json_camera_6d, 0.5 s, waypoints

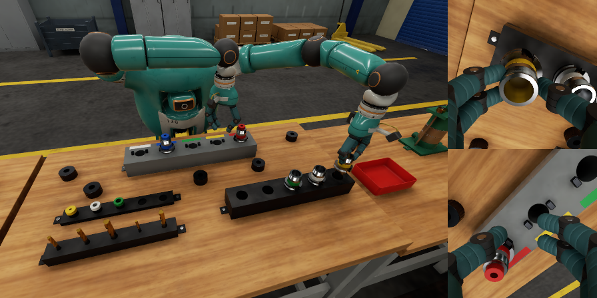R -4 -76 732, -4 76 65, -89 -32 32, 28, tips 0 -23 146, 12 22 147, -12 22 147. L 361 24 644, -4 77 63, -81 35 -47, 25, tips 0 20 145, 12 -23 146, -12 -22 146. Base. Camera 549, 3 -78 -63
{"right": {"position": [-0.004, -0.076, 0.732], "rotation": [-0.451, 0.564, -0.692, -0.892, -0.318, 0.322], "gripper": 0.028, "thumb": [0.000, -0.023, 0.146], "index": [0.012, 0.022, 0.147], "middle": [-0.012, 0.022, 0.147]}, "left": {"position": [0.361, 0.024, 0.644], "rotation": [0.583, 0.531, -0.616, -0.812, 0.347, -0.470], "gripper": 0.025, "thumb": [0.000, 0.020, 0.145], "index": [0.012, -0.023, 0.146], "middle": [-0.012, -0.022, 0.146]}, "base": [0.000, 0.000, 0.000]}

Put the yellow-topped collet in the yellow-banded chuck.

{"right": {"position": [-0.098, -0.034, 0.689], "rotation": [-0.443, 0.558, -0.701, -0.895, -0.311, 0.318], "gripper": 0.028, "thumb": [0.000, -0.023, 0.145], "index": [0.012, 0.021, 0.146], "middle": [-0.012, 0.022, 0.147]}, "left": {"position": [0.321, -0.057, 0.602], "rotation": [0.331, 0.606, -0.723, -0.943, 0.186, -0.275], "gripper": 0.011, "thumb": [0.000, -0.008, 0.131], "index": [0.012, -0.001, 0.138], "middle": [-0.012, 0.001, 0.137]}, "base": [0.000, 0.000, 0.000]}
